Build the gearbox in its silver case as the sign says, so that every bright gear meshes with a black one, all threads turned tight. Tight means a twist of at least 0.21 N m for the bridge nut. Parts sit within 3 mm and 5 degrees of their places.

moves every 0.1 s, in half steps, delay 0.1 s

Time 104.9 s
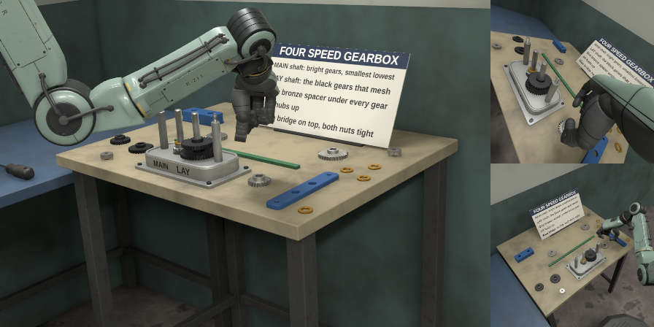C518 R496599581487599503521500598017t523531629i523582631m508552589r487549580e420565537

R529556493
R517544508m500500501
R511532513
R505518509
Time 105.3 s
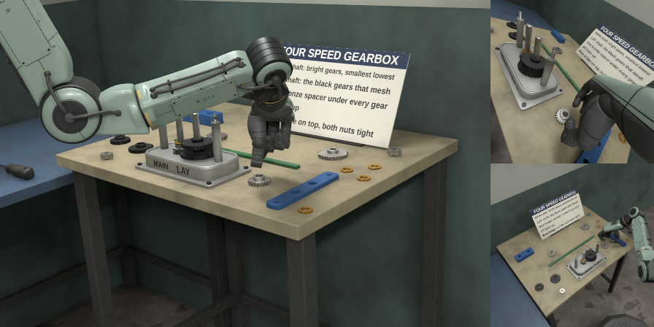C518 R501609581487599502521500598017t523531629i523582631m508552590r487549580e422564537

hold
hold
hold
R493510507
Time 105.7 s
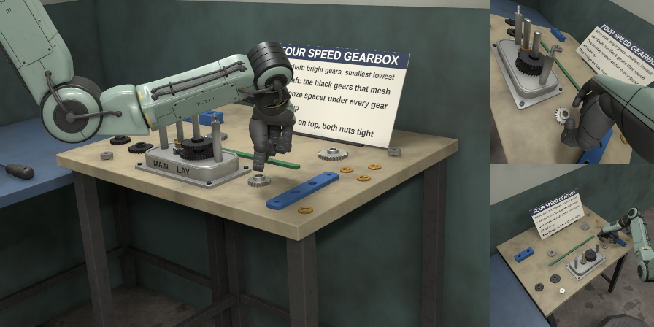C518 R501610582488599502521500598017t523531629i523582631m508552590r487549580e423564538

R487522513
R487532513
R489534509
R494528503
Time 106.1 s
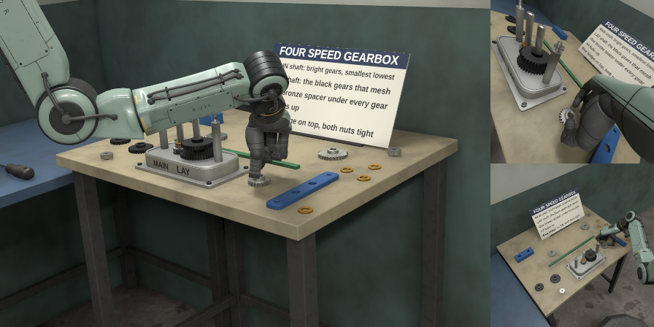C518 R499615584488599502521501598017t523531629i523582631m508552590r487549580e420565538

R498518500
R500510500
Rt499500500
Ri499500500
